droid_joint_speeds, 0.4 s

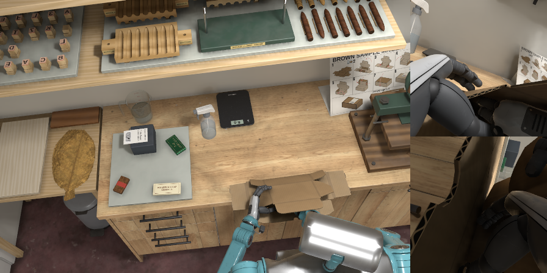R joints 31 18 -68 104 -26 -57 -1, 488 -10 11, 79 -30 -53, 39 92 8, 72, tips 9 4 124, 18 90 125, 5 91 125. L joints -4 26 -25 113 31 -8 55, 436 74 65, 35 -89 -29, -92 -27 -27, 71, tips 15 -4 124, 21 -89 125, 4 -92 125. Torso joints 378. Base. Camera -240 290 1676, 54 2 -84, -8 -99 -8

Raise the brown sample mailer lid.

[0.00, 0.00, 0.00, 0.00, 0.00, 0.00, 0.00, 0.23, 0.000, 0.000, 0.000, 0.000, 0.000, 0.000, 0.000, 0.000, 0.000, 0.03, -0.03, 0.03, 0.03, 0.01, -0.12, 0.03, 0.43, 0.000, 0.000, 0.000, 0.000, 0.000, 0.000, 0.000, 0.007, -0.004, 0.000, 0.000, 0.000, 0.000]
